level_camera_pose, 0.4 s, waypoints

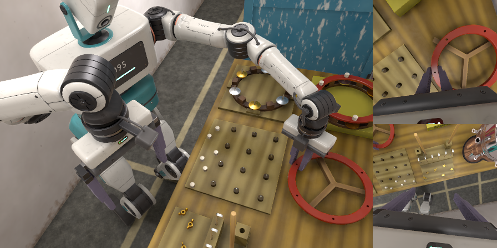R -156 502 287, 0 100 0, -69 0 -72, 128. L 261 785 472, 0 100 0, 69 0 -72, 22. Base. Camera 820, -8 76 64, 99 11 0
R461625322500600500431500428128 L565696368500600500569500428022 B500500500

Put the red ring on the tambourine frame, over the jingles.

L564683372500600500569500427010
